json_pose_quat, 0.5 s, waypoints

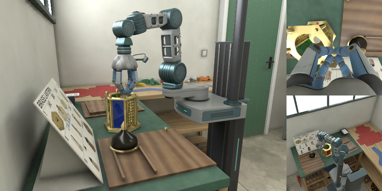R 511 151 202, 0 1 -100, 67 75 1, 9, tips 0 -14 156, 14 0 156, 0 14 156, -14 0 156. Base. Camera 693 1013 394, -28 -93 -24, -96 30 -1
{"arm": {"position": [0.511, 0.151, 0.202], "rotation": [0.001, -0.357, -0.934, -0.003], "gripper": 0.009, "thumb": [0.000, -0.014, 0.156], "index": [0.014, 0.000, 0.156], "middle": [0.000, 0.014, 0.156], "ring": [-0.014, 0.000, 0.156]}, "base": [0.000, 0.000, 0.000]}

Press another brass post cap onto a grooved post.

{"arm": {"position": [0.509, 0.137, 0.196], "rotation": [0.003, -0.364, -0.931, 0.003], "gripper": 0.000, "thumb": [0.000, -0.001, 0.149], "index": [-0.006, 0.000, 0.144], "middle": [0.000, -0.007, 0.143], "ring": [0.006, 0.000, 0.144]}}
